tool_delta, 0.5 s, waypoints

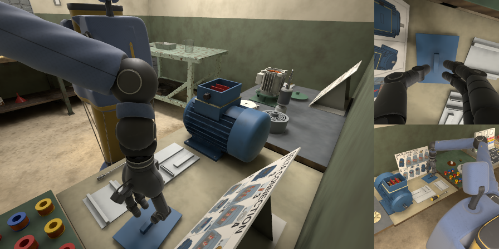R -98 464 314, -1 100 1, -84 -1 55, 28, tips 0 -26 176, 15 24 178, -15 24 178. Camera 534, 1 51 86, 100 -2 0

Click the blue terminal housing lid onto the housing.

R501498537500500500501t500500500i500500500m500500500
